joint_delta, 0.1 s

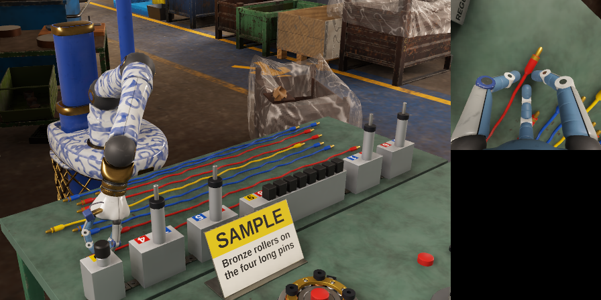R joints 2 59 -39 68 22 55 146, 602 -288 15, 0 -27 -96, -100 1 0, 21, tips 0 -20 147, 17 10 147, -13 9 144. Torso joints 505. Base. Camera 1664 -715 764, -73 55 -40, 60 80 -1

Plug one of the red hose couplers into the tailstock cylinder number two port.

R501505502498501496500499t500503500i497498500m496500503 B500500500
